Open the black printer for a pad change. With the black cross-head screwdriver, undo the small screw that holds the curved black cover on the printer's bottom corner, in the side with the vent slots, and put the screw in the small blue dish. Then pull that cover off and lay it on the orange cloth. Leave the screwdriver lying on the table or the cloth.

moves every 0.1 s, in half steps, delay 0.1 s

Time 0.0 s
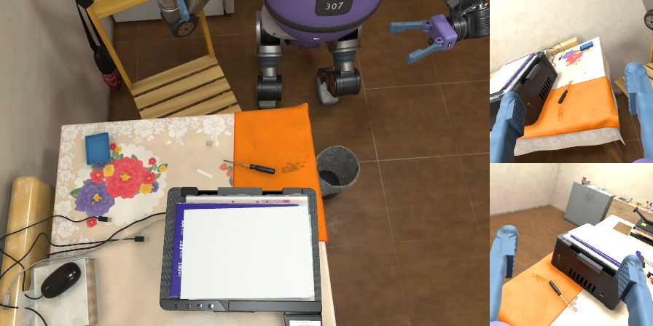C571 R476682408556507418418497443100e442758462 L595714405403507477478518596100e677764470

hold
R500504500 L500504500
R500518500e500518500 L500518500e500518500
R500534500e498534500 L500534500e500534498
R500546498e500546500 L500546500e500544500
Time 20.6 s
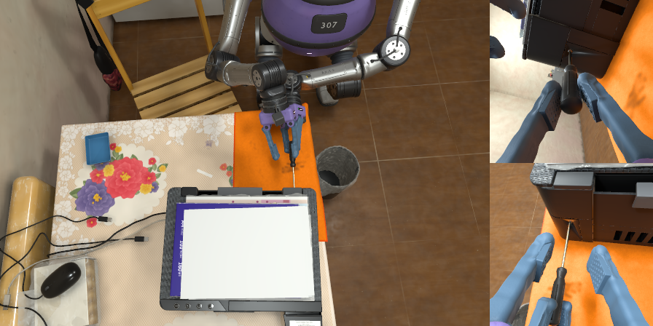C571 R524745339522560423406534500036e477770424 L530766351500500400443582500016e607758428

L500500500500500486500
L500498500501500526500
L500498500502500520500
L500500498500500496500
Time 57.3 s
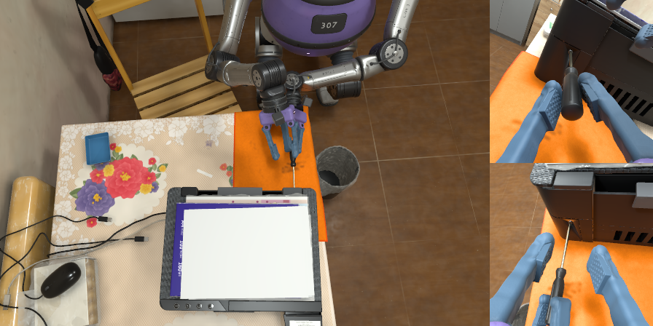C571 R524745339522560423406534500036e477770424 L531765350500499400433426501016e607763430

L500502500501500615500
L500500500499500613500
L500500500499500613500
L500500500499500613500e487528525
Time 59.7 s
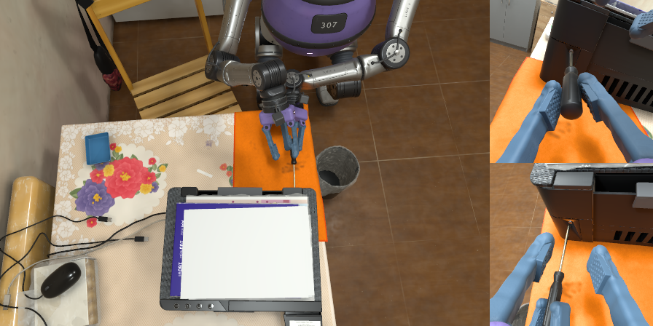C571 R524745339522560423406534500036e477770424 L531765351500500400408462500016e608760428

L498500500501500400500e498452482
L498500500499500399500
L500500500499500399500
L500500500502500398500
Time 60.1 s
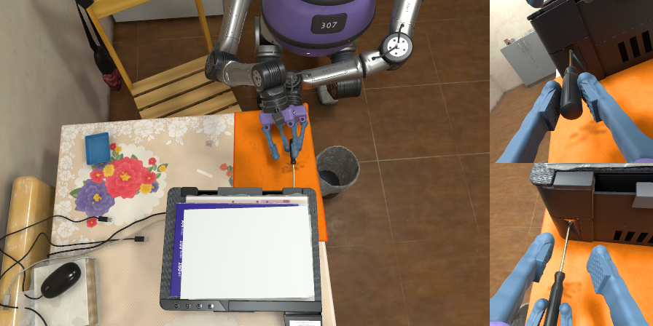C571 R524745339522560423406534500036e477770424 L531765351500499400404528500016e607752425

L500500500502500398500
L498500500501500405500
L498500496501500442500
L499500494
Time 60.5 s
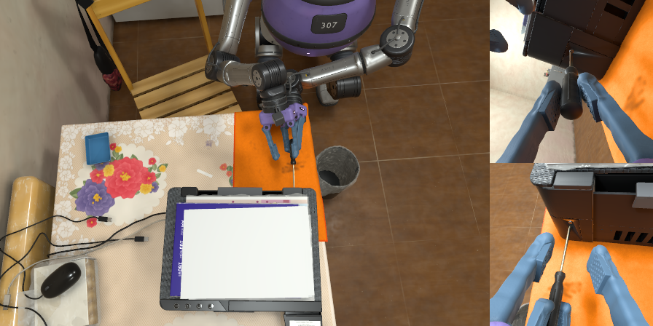C571 R524745339522560423406534500036e477770424 L530765351499500400446584500016e606743424

L501500492
L501500494
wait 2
L502500498
L502500500
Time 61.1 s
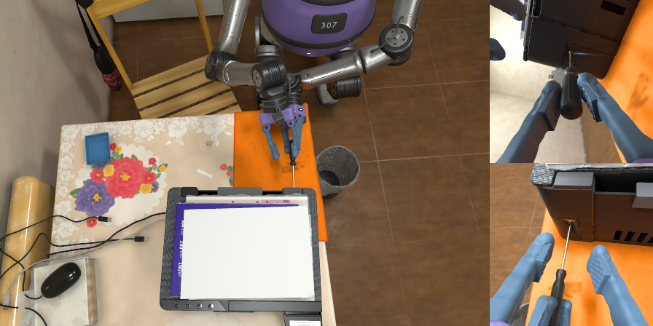C571 R524745339522560423406534500036e477770424 L530765350499500400448586500016e605742424

L502500500
hold
L500500496
hold
L501500494
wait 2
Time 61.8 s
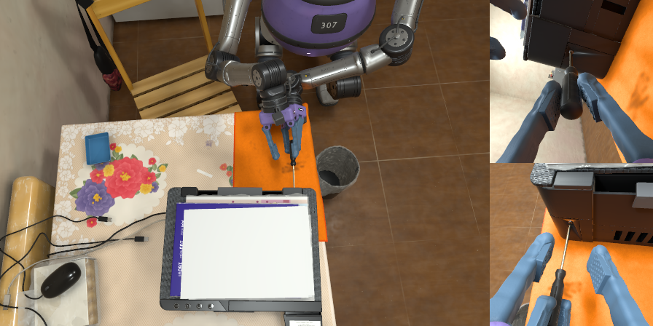C571 R524745339522560423406534500036e477770424 L530765350499500400448585500016e605742424

L502500498
L502500500
hold
hold
L498500498
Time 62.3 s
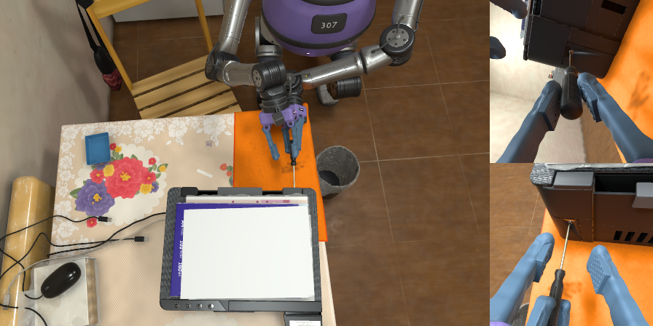C571 R524745339522560423406534500036e477770424 L531765350499500400448585500016e605742423

L498500496
hold
hold
L500502496500500484500
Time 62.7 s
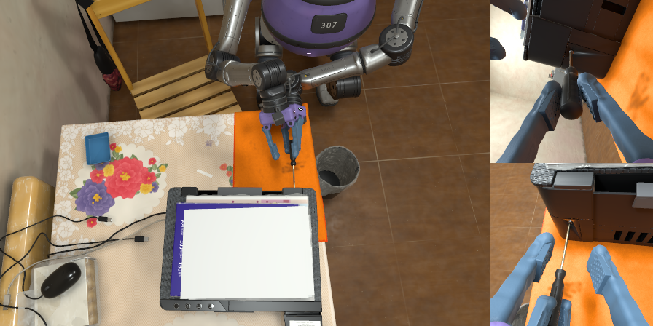C571 R524745339522560423406534500036e477770424 L530765350500500400448585500016e605742424

L500502496501500476500
L500502496501500508500
L500500496499500540500
L500502496499500508500
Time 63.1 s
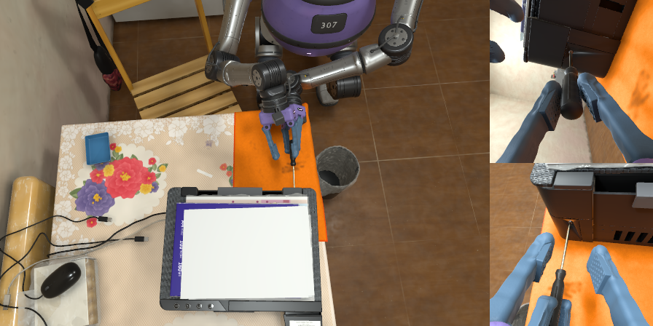C571 R524745339522560423406534500036e477770424 L530766350500500400448585500016e605741424

L502500496500500466500e494478497
L500500496501500488500
L500498496501500526500
L500500496500500520500
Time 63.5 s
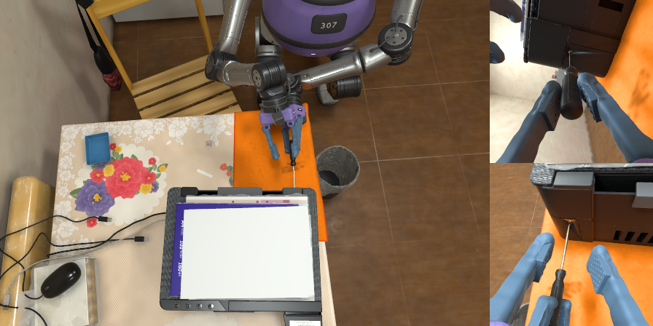C571 R524745339522560423406534500036e477770424 L530766350500500400450586500016e604741424

L501500494500500496500
L501500494499500490500
hold
hold
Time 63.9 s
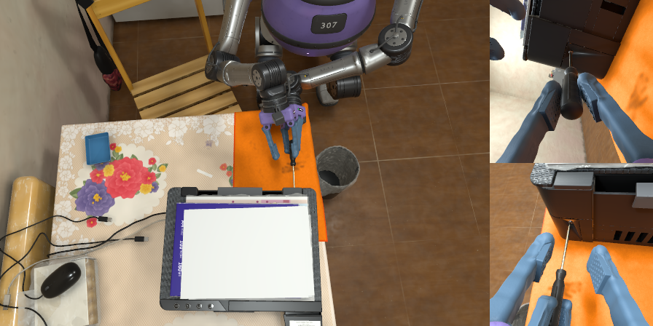C571 R524745339522560423406534500036e477770424 L530766350500500400448586500016e604741424

hold
L502500496500500484500
L502500496501500476500
L500500496501500510500
L500500496501500540500
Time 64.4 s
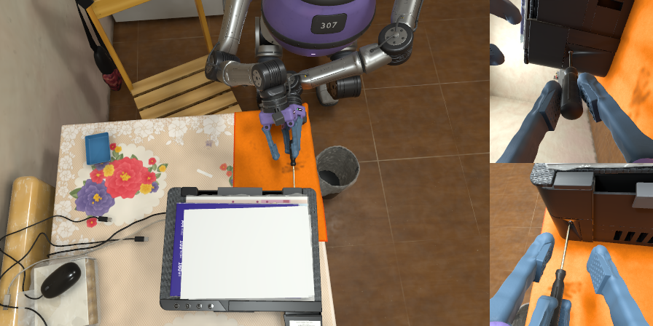C571 R524745339522560423406534500036e477770424 L530766350500500400457590500016e604740424

L500502496499500508500
L502502496500500466500
L500500496501500488500
L500500496501500528500
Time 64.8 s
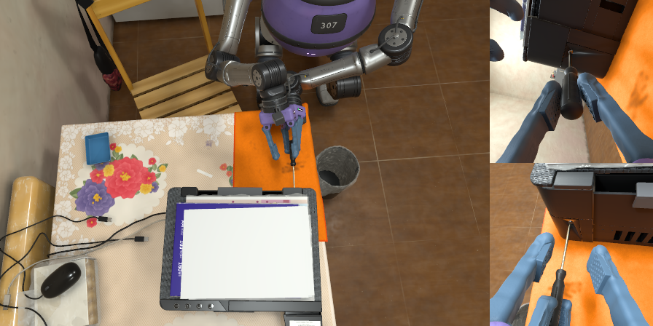C571 R524745339522560423406534500036e477770424 L530766350500500400454589500016e604741424

L500500496500500520500
L501500494500500496500
L501498494501500490500
hold
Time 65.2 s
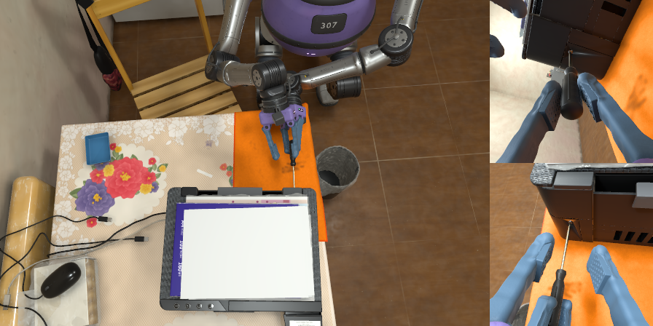C571 R524745339522560423406534500036e477770424 L530766350500500400447585500016e605742424

hold
L502502498
L502502500
hold
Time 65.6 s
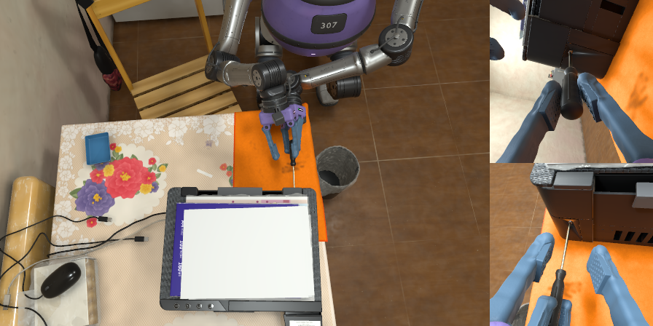C571 R524745339522560423406534500036e477770424 L530766350500500400448586500016e605742424

L500500498
hold
L499500494
hold
hold
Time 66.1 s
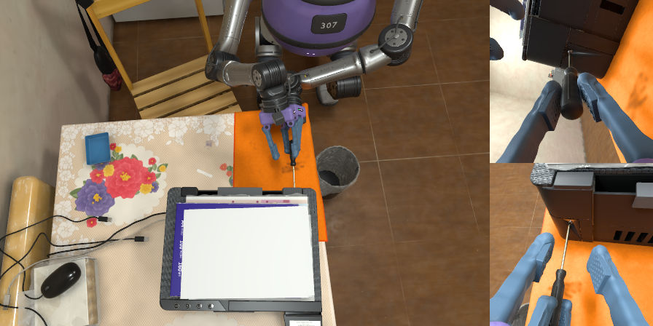C571 R524745339522560423406534500036e477770424 L530766350500500400448586500016e605742424

hold
L500500496500500484500
L500500496499500476500
L498500498499500510500
L498498498499500540500
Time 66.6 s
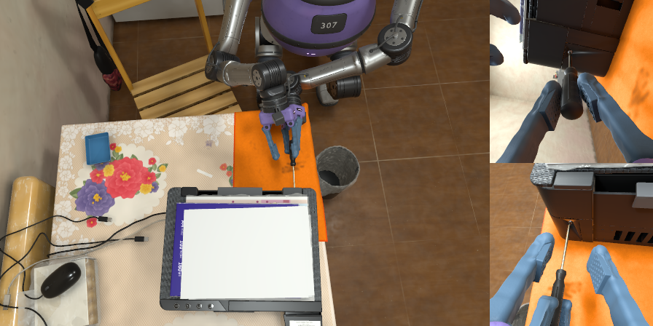C571 R524745339522560423406534500036e477770424 L530766350500500400457590500016e604741424

L500500496501500508500
L500500496500502466500
L500500498499500488500
L500500496501500528500
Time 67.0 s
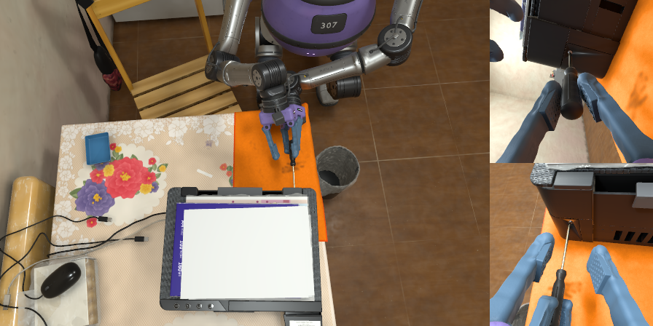C571 R524745339522560423406534500036e477770424 L530766350500500400454589500016e604741424

L500500496502500520500
L501500494501500494500
L501500494
L501500494500500496500
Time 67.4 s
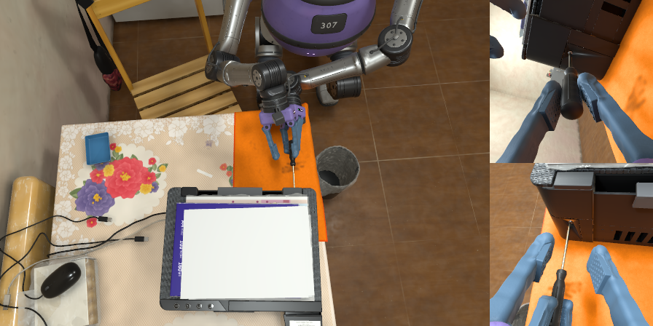C571 R524745339522560423406534500036e477770424 L530766350500500400448585500016e604742424

hold
hold
L500500496500500484500
L500500496501500476500e496480500
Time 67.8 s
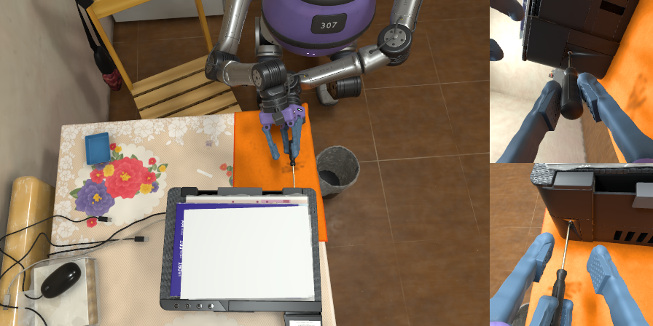C571 R524745339522560423406534500036e477770424 L530766350500500400452588500016e604742424

L500498496501500508500
L498498496499500540500
L500500496499500508500
L500500496500502466500
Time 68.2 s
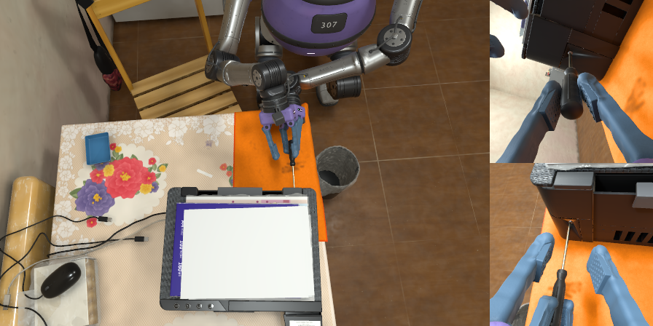C571 R524745339522560423406534500036e477770424 L530766350500500400443582500016e604742424

L500498496501502488500
L500500496501500526500
L500500496500500520500
L501502494499500494500
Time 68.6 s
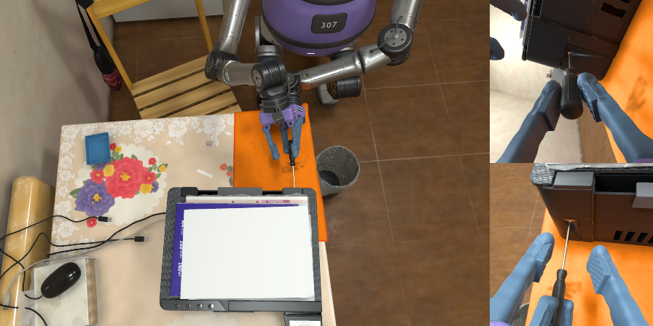C571 R524745339522560423406534500036e477770424 L530766350500500400444583500016e604742424

hold
L501500494500500496500
hold
hold
L504498498
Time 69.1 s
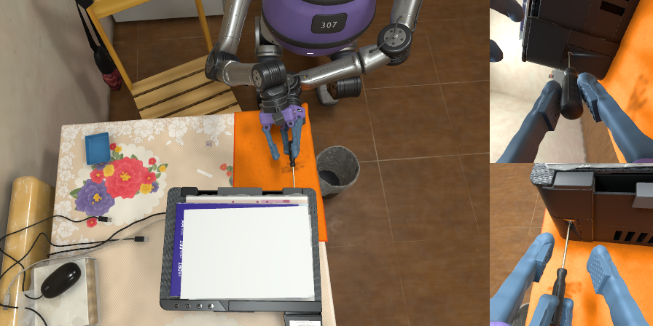C571 R524745339522560423406534500036e477770424 L530766350500500400448586500016e604742424

L506498499
L506498499
L502500498499498508500
L500500498499498546500
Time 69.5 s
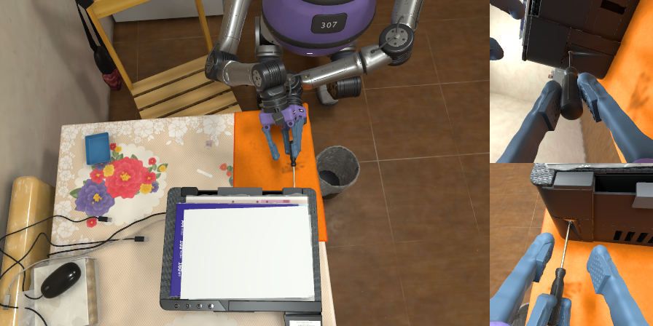C571 R524745339522560423406534500036e477770424 L531766350499500400448586501016e605741424

L500500498500500589500
L502500498500500607500
L502500498499500613500
L500500498499500615500e505544513
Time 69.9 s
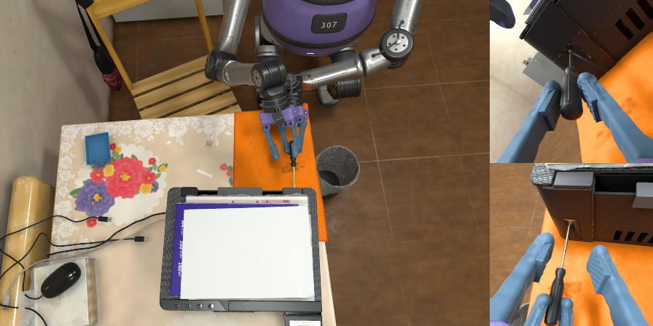C571 R524745339522560423406534500036e477770424 L531766350500500400411547500016e607749425

L500500498499500615500
L500500498499500613500
L500500498499500613500
L500500498501500613500
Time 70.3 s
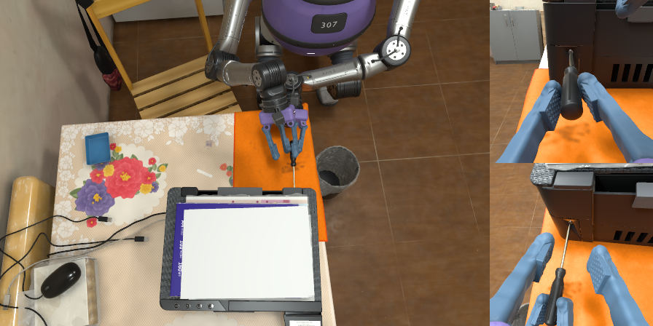C571 R524745339522560423406534500036e477770424 L531766350500500400411455501016e607761429

L500500498501500615500e494538521
L500500498501500615500
L500500498501500613500
L500500500501500613500
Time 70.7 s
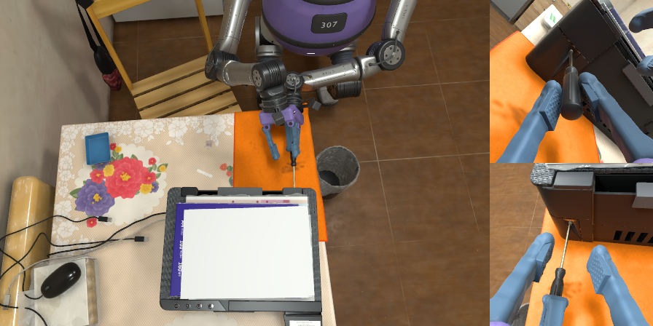C571 R524745339522560423406534500036e477770424 L531765350500500400465406500016e606768433

L500500500499500615500e485530522
L498500500499500615500
L500500500500500607500
L500500500500500566500
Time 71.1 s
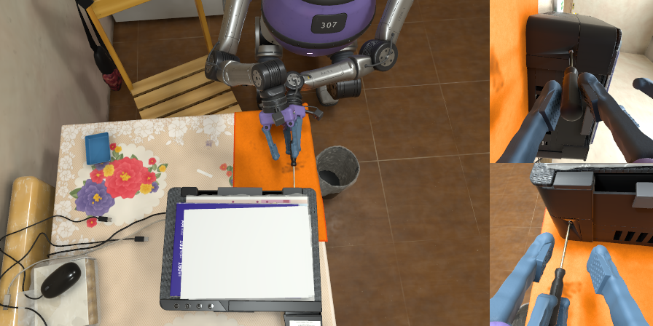C571 R524745339522560423406534500036e477770424 L531766350500500400547412500016e603775438

hold
hold
L500500500500500502500
L500500500500500500500
L500500502501500478500
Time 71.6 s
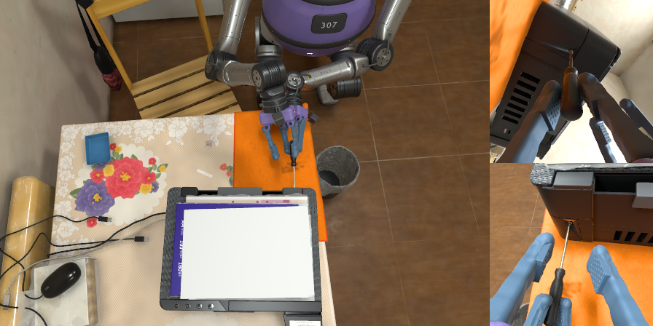C571 R524745339522560423406534500036e477770424 L531766350500500400570428500016e602777441

L500500504501500458500
L499500506501500460500
L499500506500500468500
L500500504500500446500e514484483
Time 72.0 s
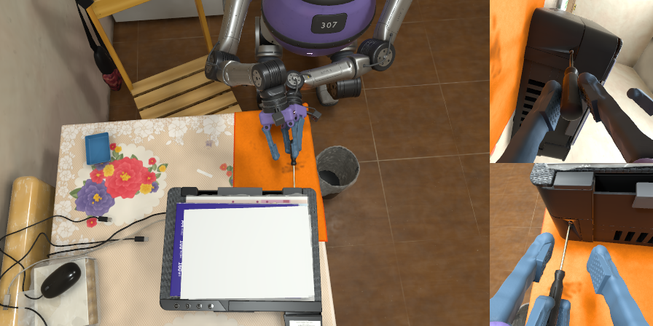C571 R524745339522560423406534500036e477770424 L531766350500500400552415500016e603776439

L502500502500500415500
L502498500499500401500
L500498500499500399500
L500498500502500398500
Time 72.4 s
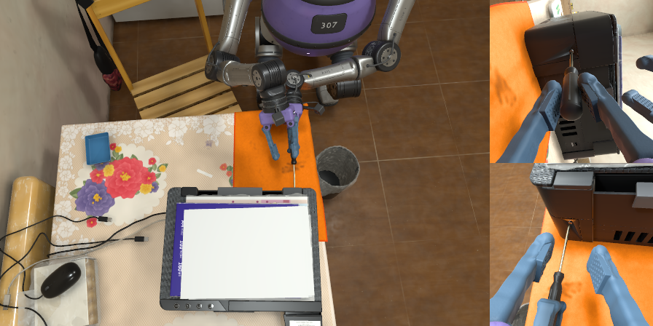C571 R524745339522560423406534500036e477770424 L531766351500499400498400501016e606772435

L500500498501500400500e511460475
L500500500501500400500
L500500500500500397500
L498500500499500399500
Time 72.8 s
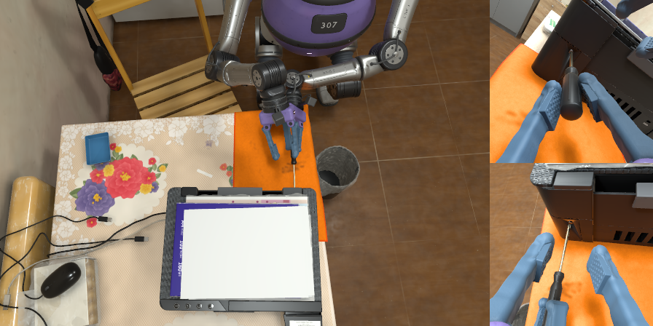C571 R524745339522560423406534500036e477770424 L531765351500500400429430500016e608764430

L498500500501500400500
L498498500501500400500e498452482
L498498500501500400500
L500500500501500400500
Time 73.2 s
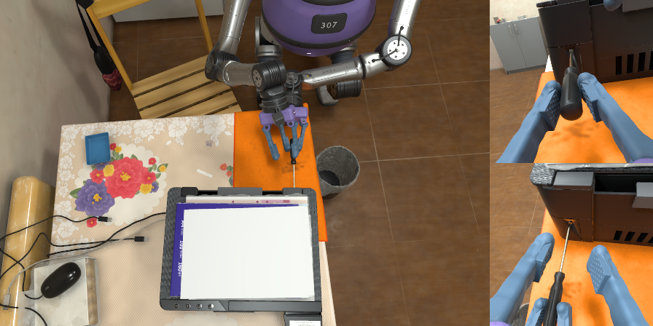C571 R524745339522560423406534500036e477770424 L531765351500499400400499500016e608755426

L500500500499500399500
L500500500499500399500
L498500498501500405500
L498500496501500442500
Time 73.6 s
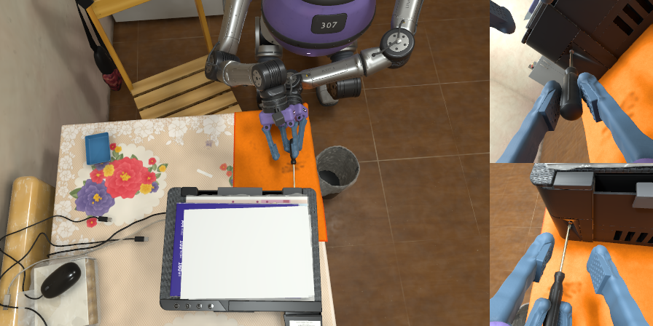C571 R524745339522560423406534500036e477770424 L531765351499499400428569500016e606745424

L501500494
L501500494
L501500494502500500500
hold
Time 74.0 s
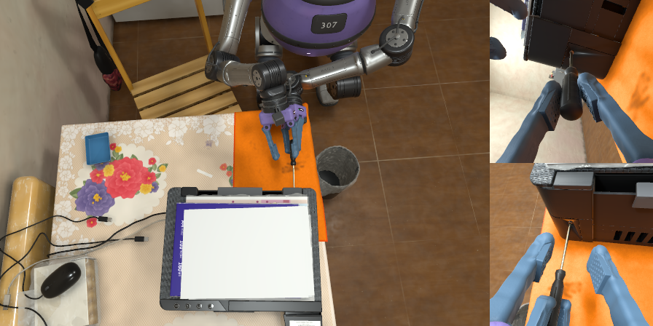C571 R524745339522560423406534500036e477770424 L531765350499500400448585500016e605742424

L501502494500500500500
hold
hold
L502500498
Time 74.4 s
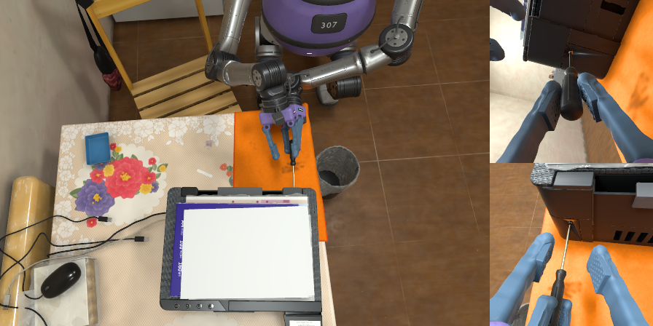C571 R524745339522560423406534500036e477770424 L530766350499500400449586500016e605742424

hold
L500502498
hold
L500500496
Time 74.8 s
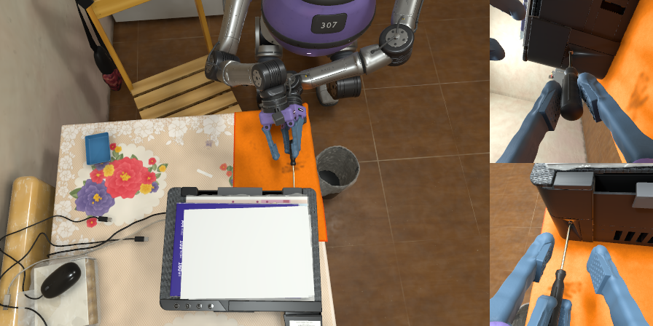C571 R524745339522560423406534500036e477770424 L530766350499500400449586500016e605742424

L501500494
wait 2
L500502496
L502502498
hold
L500500498
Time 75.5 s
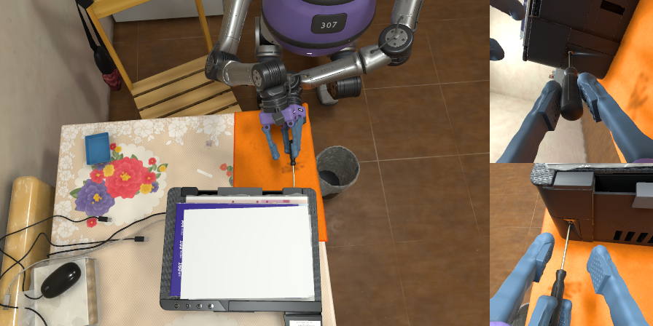C571 R524745339522560423406534500036e477770424 L530766350499500400449586500016e605742424

L500500496
L501500494
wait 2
L500502496
L502502498
hold
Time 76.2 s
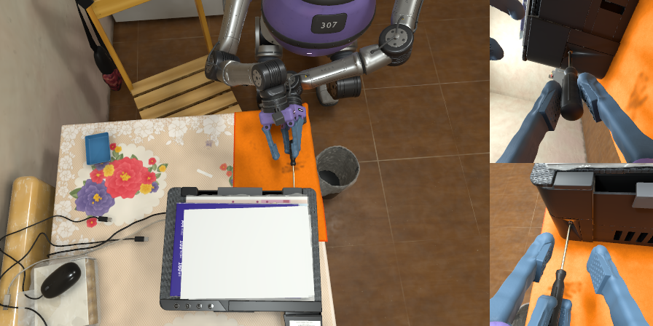C571 R524745339522560423406534500036e477770424 L530766350499500400448586500016e605742424

hold
L500500496
L501500494
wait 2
L500502496
L502502498
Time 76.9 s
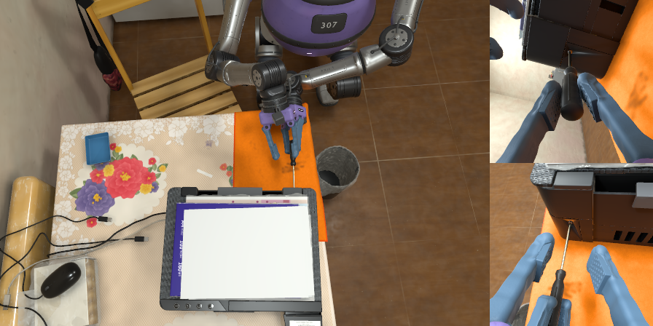C571 R524745339522560423406534500036e477770424 L531766350499500400448586500016e605742424

hold
hold
L500500496
L501500494
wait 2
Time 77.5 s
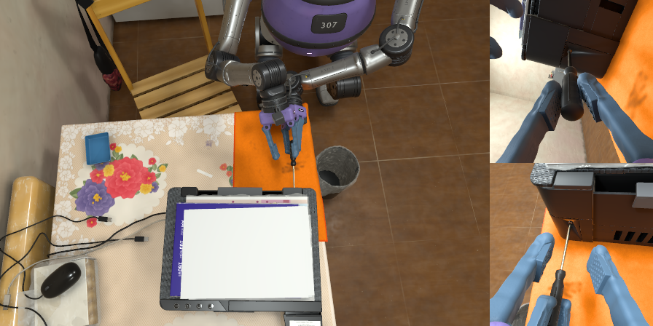C571 R524745339522560423406534500036e477770424 L531766350499500400448586500016e605742424

L500502496
L502502498
hold
hold
L500500496
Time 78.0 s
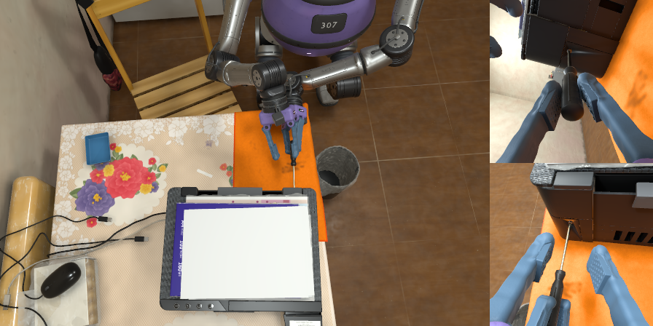C571 R524745339522560423406534500036e477770424 L531766350499500400448586500016e606742424

L501500494
hold
hold
L502502496
L502502498
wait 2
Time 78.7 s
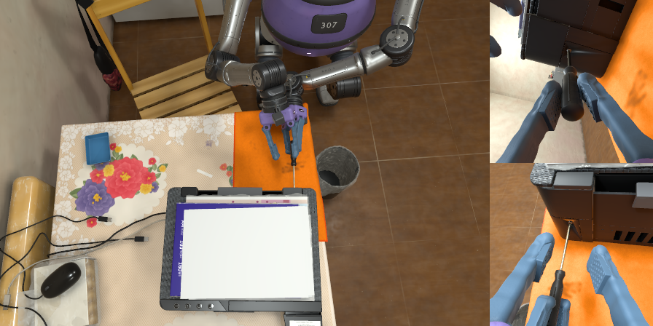C571 R524745339522560423406534500036e477770424 L531767350499500400448586500016e606742424

L500502496
L501502494
hold
L501500494
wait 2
L503500494500500486500
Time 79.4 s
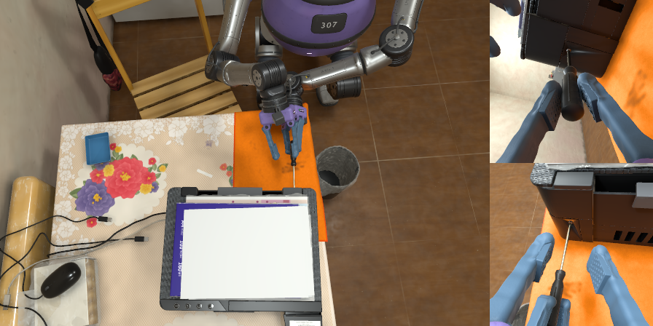C571 R524745339522560423406534500036e477770424 L531767350499500400448586500016e605743424

L504502496500500480500
L502502496501498508500
L500502496500498536500e500508502
L500500496501500508500
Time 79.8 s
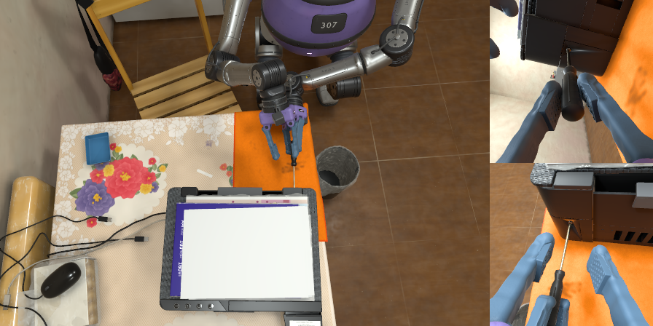C571 R524745339522560423406534500036e477770424 L531767350500500400448585500016e606742424

L502498496501500470500
L500498496500500486500
L500500496500500518500
L501500494
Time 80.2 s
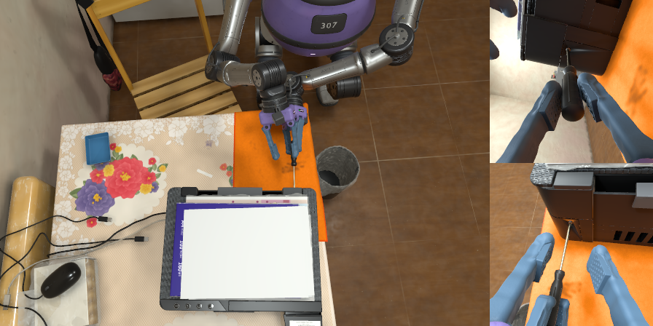C571 R524745339522560423406534500036e477770424 L531767350500500400451587500016e605741423

L501500494500500500500
hold
hold
L502500496
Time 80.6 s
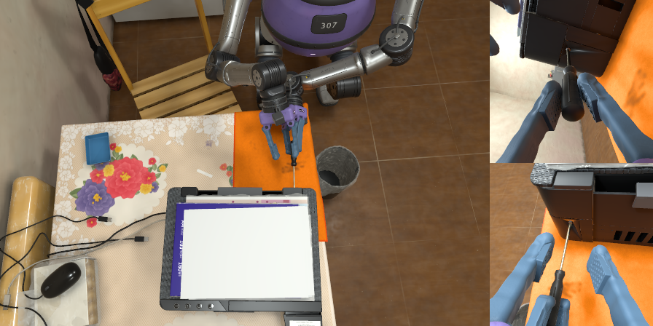C571 R524745339522560423406534500036e477770424 L531767350500500400448585500016e605742423

L504502498
hold
hold
L498500496
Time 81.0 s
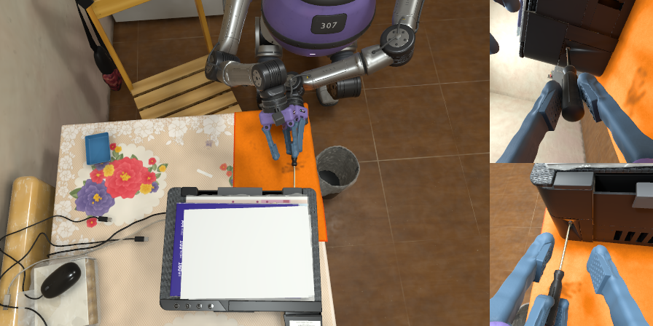C571 R524745339522560423406534500036e477770424 L532767350499500400448585501016e606742423

hold
L501500494
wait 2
L500500498
L500500500
L500500502
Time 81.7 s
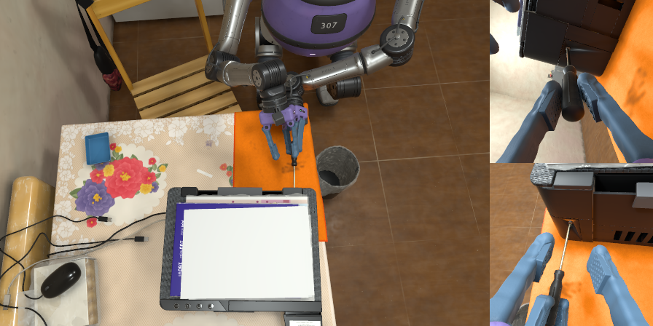C571 R524745339522560423406534500036e477770424 L532767350499500400448585500016e606742423

hold
L498500500
L498500498
L498500498500500498500
L500500496
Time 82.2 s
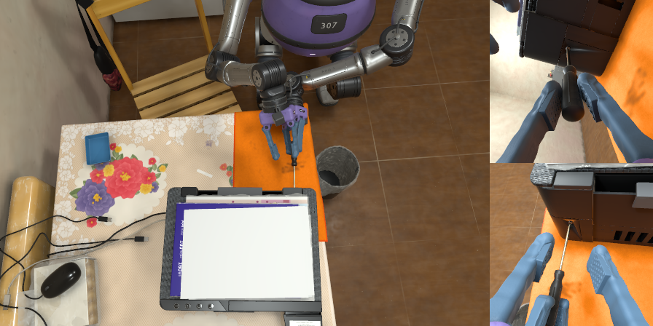C571 R524745339522560423406534500036e477770424 L532767350500500400448585500016e606742423

hold
hold
hold
L500500498
L500502500
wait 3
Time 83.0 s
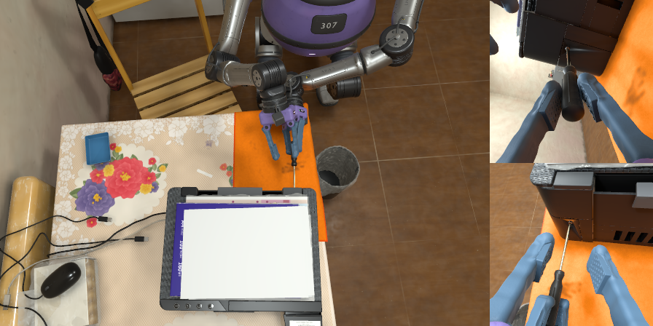C571 R524745339522560423406534500036e477770424 L532767350500500400449586500016e606742423

L500500498
hold
L500500496
hold
hold
